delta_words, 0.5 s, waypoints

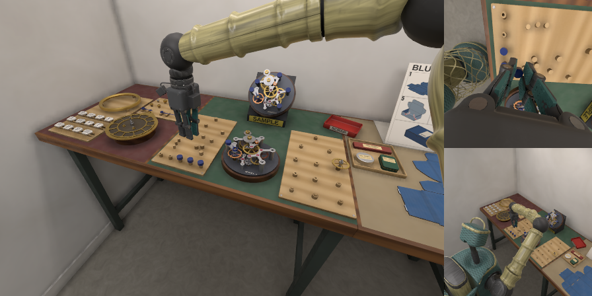R -107 344 536, 1 100 -1, 56 0 83, 16. Base. Camera 451, 0 61 79, 100 0 0

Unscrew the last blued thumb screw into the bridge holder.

R left 72 down 48 near 14 ccw 12 close 6
